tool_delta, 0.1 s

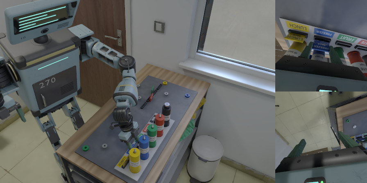R -505 667 577, 7 100 -6, 59 0 81, 110. L -15 957 709, 28 94 -17, 51 0 86, 53. Base. Camera 1025, 0 64 77, 100 0 0

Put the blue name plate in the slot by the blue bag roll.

R500500500 L500501502500500500496 B500500500
